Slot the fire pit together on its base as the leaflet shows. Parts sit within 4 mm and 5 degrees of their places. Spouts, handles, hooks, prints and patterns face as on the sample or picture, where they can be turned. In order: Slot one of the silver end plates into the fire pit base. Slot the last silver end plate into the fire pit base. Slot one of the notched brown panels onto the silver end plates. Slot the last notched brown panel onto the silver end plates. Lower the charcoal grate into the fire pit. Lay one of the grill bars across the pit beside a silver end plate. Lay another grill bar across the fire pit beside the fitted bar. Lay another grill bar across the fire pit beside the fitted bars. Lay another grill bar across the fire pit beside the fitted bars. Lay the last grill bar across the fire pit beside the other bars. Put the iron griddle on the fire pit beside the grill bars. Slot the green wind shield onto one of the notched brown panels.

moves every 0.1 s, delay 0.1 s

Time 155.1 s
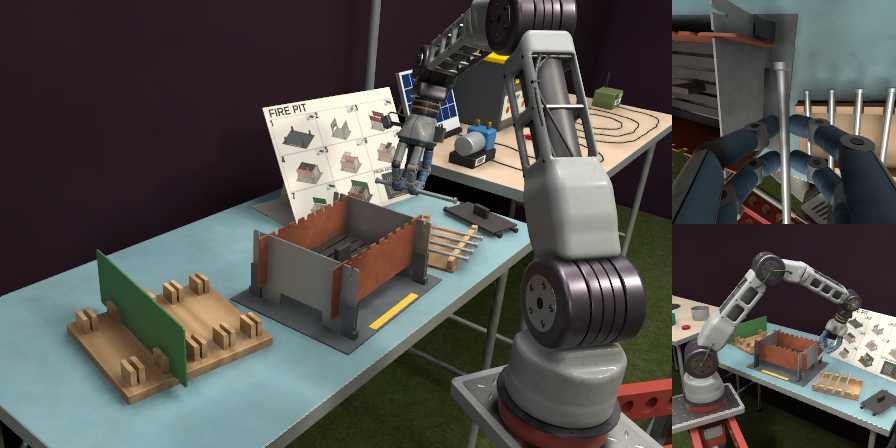C525 R539630577484594470546534582004t518490646i518511646m482511646r482490646e572533512

R465486456499502500500
R464489456499503500500
R464491456500503500500
R464495456500503500500
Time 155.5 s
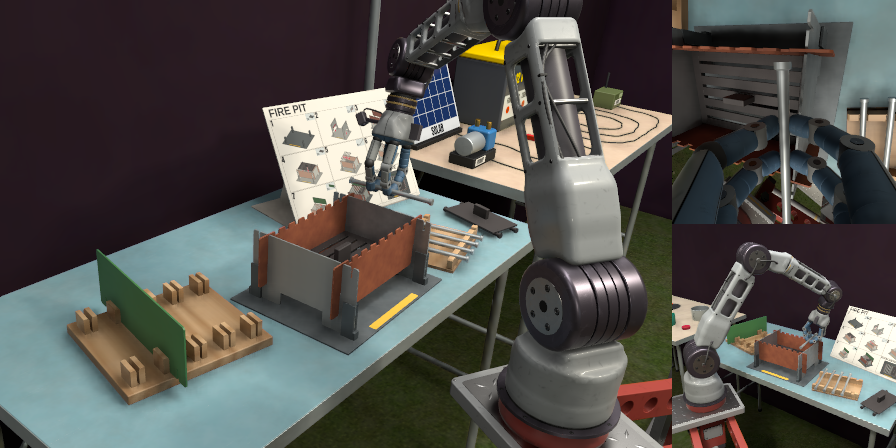C525 R524625559483594471549534580004t518490646i518511646m482511646r482490646e568526499

R464498455
R465502455499502500500
R465504456499503500500
R465505457
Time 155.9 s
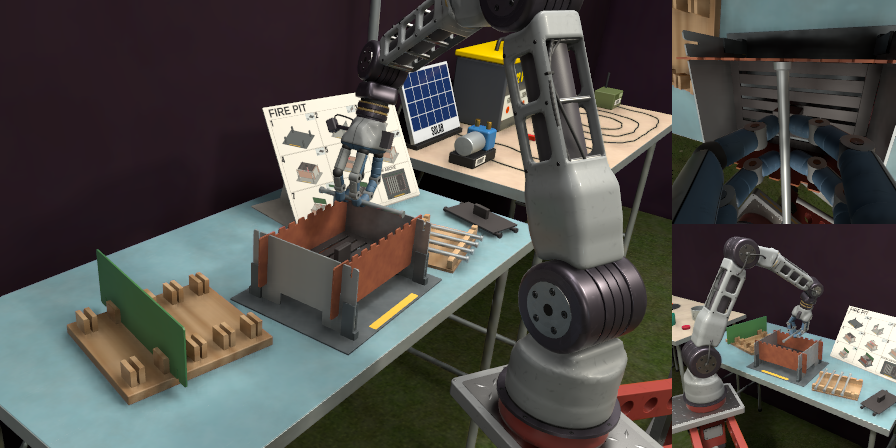C525 R509626541483594471552534579004t518490646i518511646m482511646r482490646e565522489

R467506459500502500500
R470506462500502500500
R473506466500502500500
R477507471
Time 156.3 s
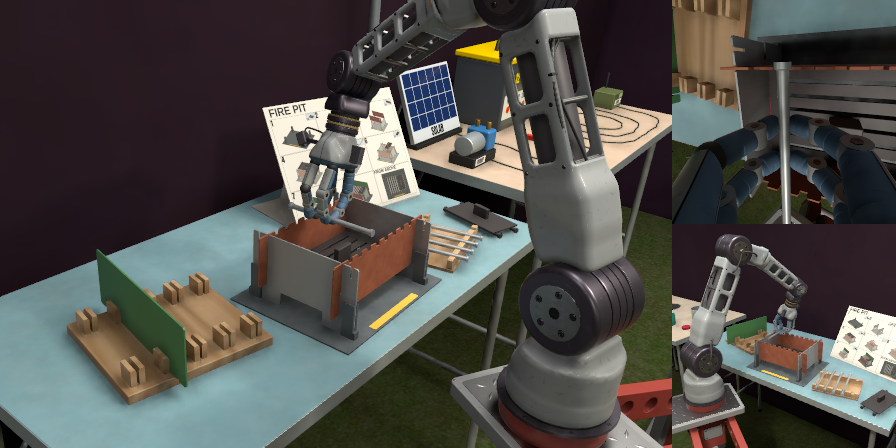C525 R496628526483594472554533577004t518490646i518511646m482511646r482490646e561521483

R485509481499501501500
R493509491m500487493
R498506497
R499502499
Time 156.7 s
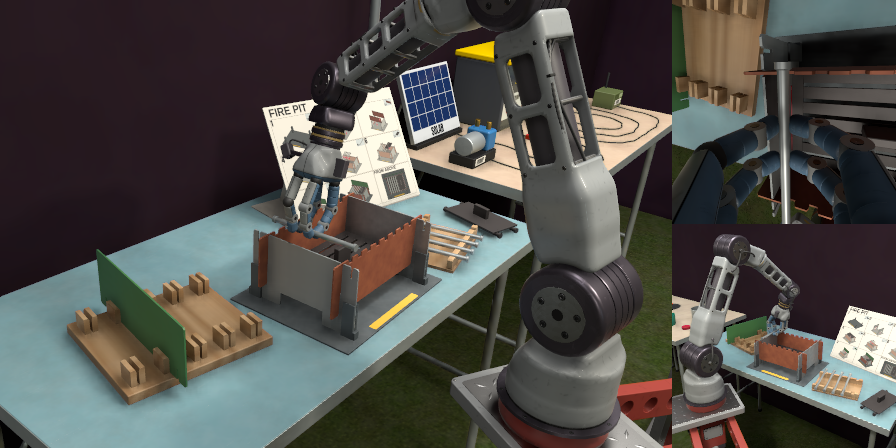C525 R492631521482594471554534577004t518490646i518511646m482510645r482490646e559521482

hold
hold
R500503500
R500506500501500500500
R500509500m500488495
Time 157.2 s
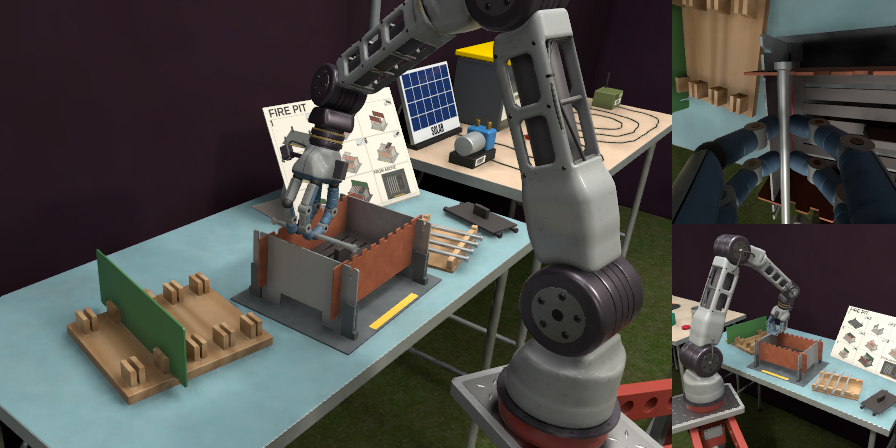C525 R492632521481594471554534577004t518490646i518511646m482510645r482490646e558521482

R501509499
R500509500
R500507500
R500505500
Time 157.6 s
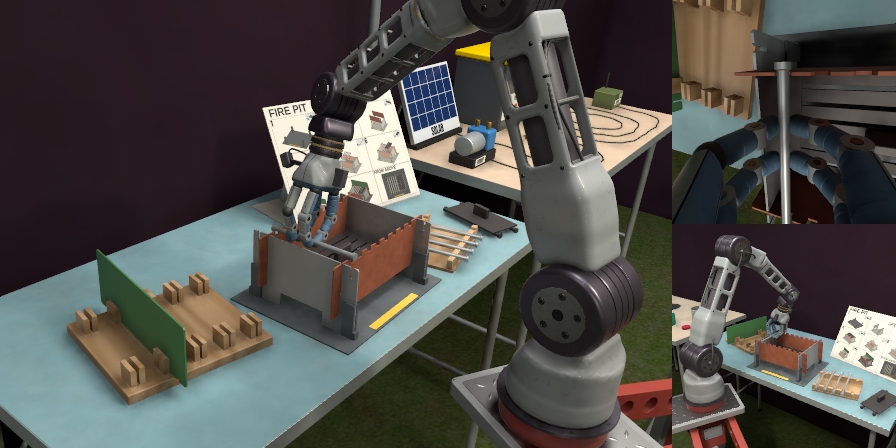C525 R492636521481594472554534577004t518490646i518511646m482511645r482490646e557522483

hold
hold
hold
Rt500505498i500493498m500494498r500506498
Rt500501500i500499500m500499500r500501500
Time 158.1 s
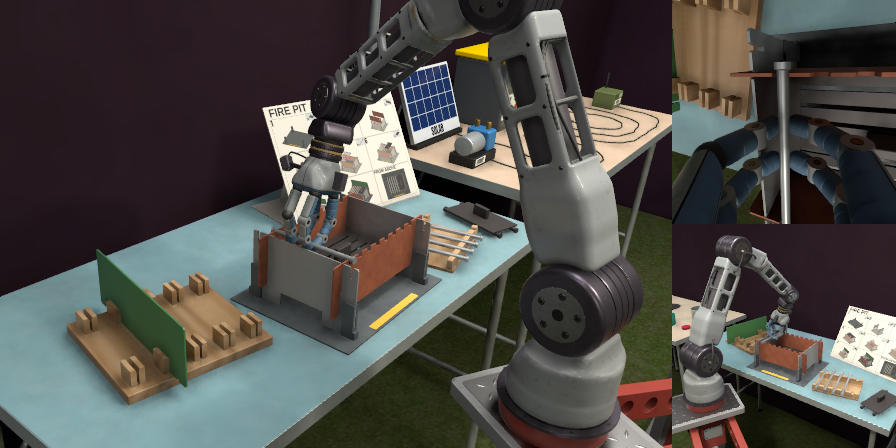C525 R492637521481594472554534577004t518490646i518511646m482511645r482490646e557522483

Rt500499500i500501500m500501500r500499500
hold
Rt500499499i500501499m500501499r500499499
hold
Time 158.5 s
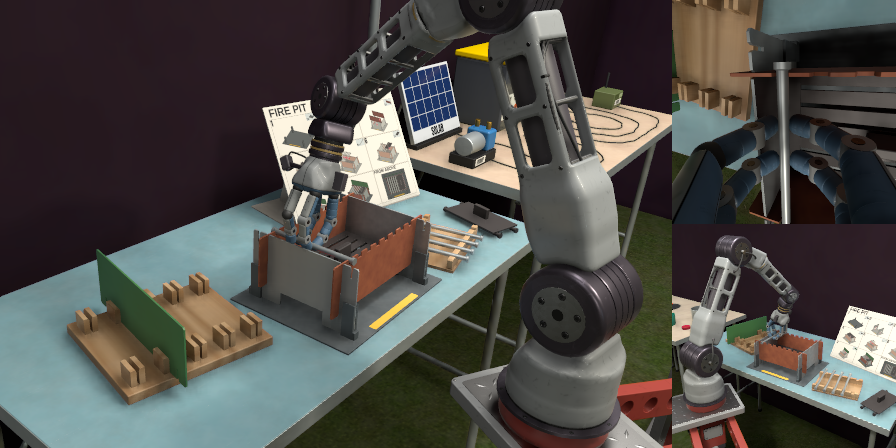C525 R492637521481594472554534577008t518488647i518512647m482512646r482488646e557522483

Rt500497500i500503500m500502500r500497500
Rt500498500i500502500r500498500
Rt500498500
hold
Rt500499500
hold
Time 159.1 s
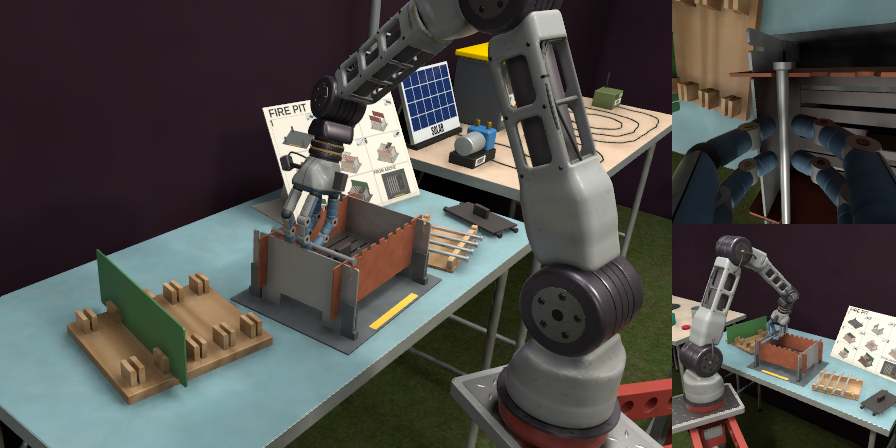C525 R492637521482594472554534577014t518485646i518515646m482515646r482485646e557522483

Rm500501501r500499501
R500499500
R500493501
R503487504
R511482514500499500500
R520480524500498500500
